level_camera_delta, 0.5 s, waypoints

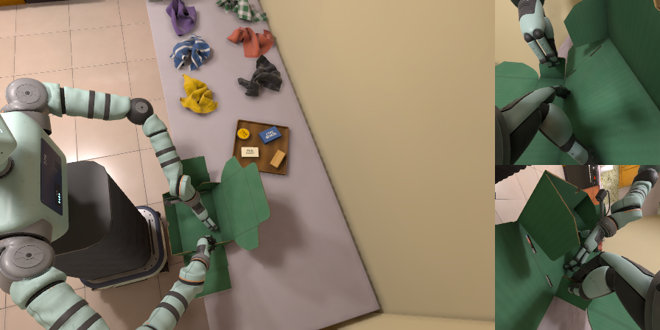R -10 1122 183, 52 83 19, -23 -8 97, 0, tips 12 35 104, 18 43 105, 6 45 105. L -54 1183 304, 13 99 9, -67 2 74, 81, tips 13 32 88, 18 -110 90, 4 -111 91. Base. Camera 1180, 9 91 41, 99 -10 0

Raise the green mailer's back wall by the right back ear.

R481520494502499499500t506532481i498481489m498486492 L501511502501499501500t503496504i501501501m499507505 B500500500
